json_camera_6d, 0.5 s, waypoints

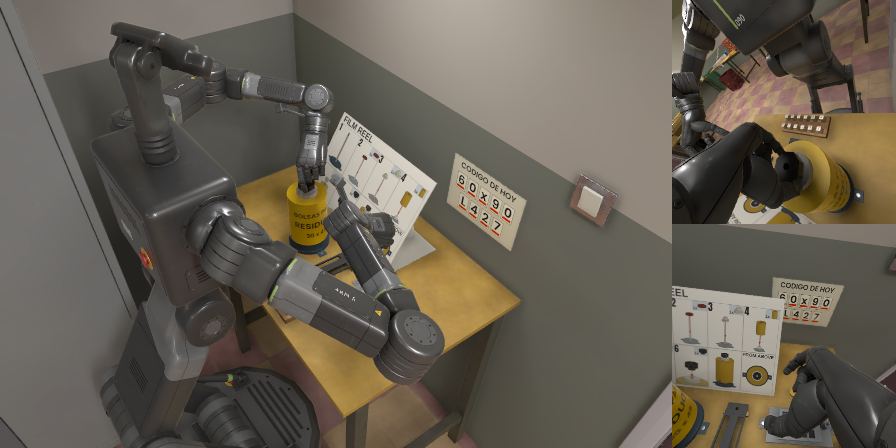R 79 25 1285, -17 33 93, 94 -22 25, 44, tips 15 7 125, 15 87 126, 7 43 74, -10 40 66, -21 39 59. L -78 -112 1427, 0 75 67, 20 -65 73, 23, tips 21 -21 124, 14 -74 125, 7 -44 63, -10 -43 56, -22 -42 51. Base. Camera 1097, 0 -74 -67
{"right": {"position": [0.079, 0.025, 1.285], "rotation": [-0.284, -0.919, 0.275, 0.943, -0.216, 0.254], "gripper": 0.044, "thumb": [0.015, 0.007, 0.125], "index": [0.015, 0.087, 0.126], "middle": [0.007, 0.043, 0.074], "ring": [-0.010, 0.040, 0.066], "little": [-0.021, 0.039, 0.059]}, "left": {"position": [-0.078, -0.112, 1.427], "rotation": [-0.980, -0.130, 0.151, 0.199, -0.653, 0.730], "gripper": 0.023, "thumb": [0.021, -0.021, 0.124], "index": [0.014, -0.074, 0.125], "middle": [0.007, -0.044, 0.063], "ring": [-0.010, -0.043, 0.056], "little": [-0.022, -0.042, 0.051]}, "base": [0.000, 0.000, 0.000]}

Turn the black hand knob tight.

{"right": {"position": [0.079, 0.025, 1.285], "rotation": [-0.285, -0.919, 0.274, 0.943, -0.217, 0.252], "gripper": 0.044, "thumb": [0.015, 0.007, 0.125], "index": [0.015, 0.087, 0.126], "middle": [0.007, 0.043, 0.074], "ring": [-0.010, 0.040, 0.065], "little": [-0.022, 0.039, 0.059]}, "left": {"position": [-0.080, -0.112, 1.427], "rotation": [-0.978, -0.139, 0.158, 0.210, -0.653, 0.727], "gripper": 0.008, "thumb": [0.012, -0.044, 0.117], "index": [0.019, -0.047, 0.117], "middle": [0.007, -0.045, 0.063], "ring": [-0.010, -0.041, 0.056], "little": [-0.021, -0.041, 0.052]}, "base": [0.000, 0.000, 0.001]}
